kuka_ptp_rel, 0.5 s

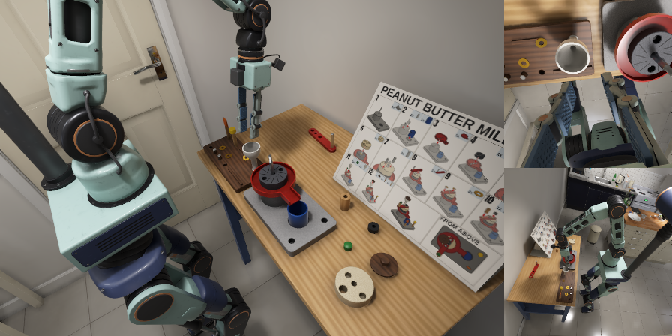R joints -8 21 -9 117 3 56 -5, 382 -1 199, -25 -1 -97, 4 -100 0, 39. Torso joints 410. Base. Camera 50 -575 640, 36 65 -67, 79 -59 -16

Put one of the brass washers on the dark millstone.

PTP_REL {A1 -8.92, A2 10.38, A3 5.06, A4 -7.45, A5 -5.87, A6 2.07, A7 -5.72}
GRIP(31.7)
